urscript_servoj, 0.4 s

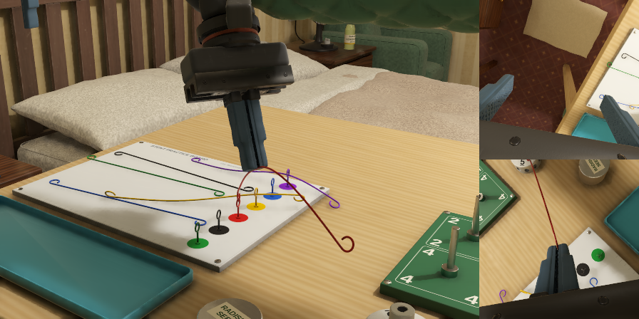R joints 101 20 -93 99 116 -113 -145, 655 24 105, -33 -36 -87, -74 67 0, 1. L joints 123 61 -110 92 105 -99 29, 781 494 214, 0 0 -100, 0 -100 0, 110. Torso joints 448. Camera 108 -215 329, 85 39 -35, 42 -91 0
servoj([1.7636, 0.3423, -1.6246, 1.7285, 2.0244, -1.9764, -2.5367]) # right
rq_move(252) # right
servoj([2.1392, 1.0651, -1.9115, 1.6006, 1.8362, -1.7202, 0.5089]) # left
rq_move(0) # left
set_torso([0.448])

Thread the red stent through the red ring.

servoj([1.7595, 0.3566, -1.6341, 1.7607, 2.1142, -1.8716, -2.2695]) # right
rq_move(243) # right
servoj([2.1404, 1.0643, -1.9109, 1.5992, 1.8370, -1.7221, 0.5084]) # left
set_torso([0.447])
